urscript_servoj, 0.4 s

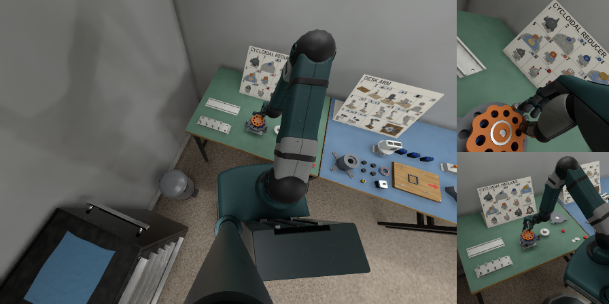R joints 12 52 119 -30 3, 551 -87 113, 3 3 -100, 97 -26 2, 15, tips 15 32 124, 24 61 125, 6 62 125. Torso joints 801. Base. Camera -4 169 926, 36 -2 -93, -7 -100 0
servoj([0.2106, 0.9107, 2.0820, -0.5163, 0.0596])
rq_move(216)
set_thumb([0.015, 0.032, 0.124])
set_index([0.024, 0.061, 0.125])
set_middle([0.006, 0.062, 0.125])
set_torso([0.801])
set_base([0.000, 0.000, 0.0000])

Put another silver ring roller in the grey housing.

servoj([0.1860, 0.8388, 2.1205, -0.4831, 0.0581])
rq_move(214)
set_base([0.000, 0.000, 0.0004])
